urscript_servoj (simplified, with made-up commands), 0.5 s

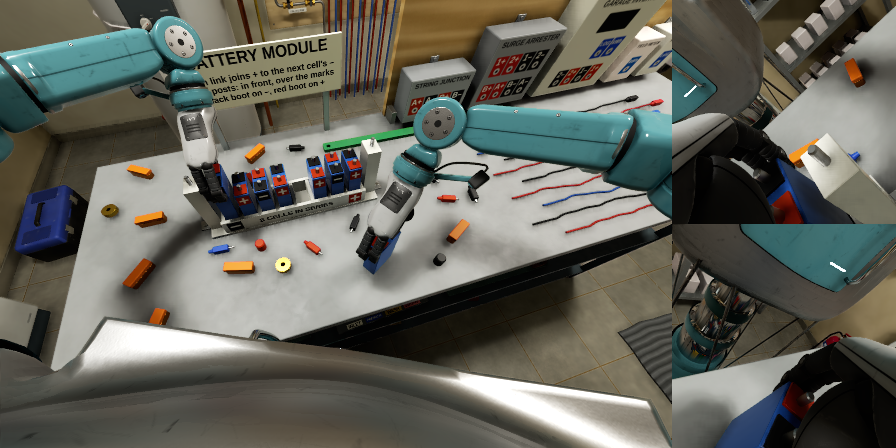R joints 87 26 -99 96 119 -71 -83, 352 -49 97, 0 0 -100, -81 58 0, 56, tips 15 11 125, 24 82 125, 7 82 125. L joints 88 47 -92 80 117 -102 -121, 422 290 134, 0 1 -100, 91 42 1, 56, tips 15 -12 124, 24 -83 125, 6 -83 125. Torso joints 358. Base. Camera 119 9 538, 51 7 -86, 14 -99 0
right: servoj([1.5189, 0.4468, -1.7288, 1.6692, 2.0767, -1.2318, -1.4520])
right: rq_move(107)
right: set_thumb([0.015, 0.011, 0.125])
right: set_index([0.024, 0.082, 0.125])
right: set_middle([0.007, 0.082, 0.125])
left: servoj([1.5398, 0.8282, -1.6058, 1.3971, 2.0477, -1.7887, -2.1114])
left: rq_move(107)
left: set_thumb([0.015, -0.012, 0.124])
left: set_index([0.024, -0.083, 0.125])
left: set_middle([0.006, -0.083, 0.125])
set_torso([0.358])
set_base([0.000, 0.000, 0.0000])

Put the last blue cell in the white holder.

right: servoj([1.5796, 0.4649, -1.6722, 1.7147, 2.1209, -1.2864, -1.3936])
right: rq_move(146)
right: set_thumb([0.018, 0.048, 0.115])
right: set_index([0.022, 0.063, 0.122])
right: set_middle([0.006, 0.062, 0.120])
left: servoj([1.4750, 0.8116, -1.6113, 1.3658, 2.0042, -1.7401, -2.1538])
left: rq_move(147)
left: set_thumb([0.018, -0.049, 0.116])
left: set_index([0.023, -0.063, 0.123])
left: set_middle([0.006, -0.063, 0.120])
set_base([0.000, 0.000, -0.0001])
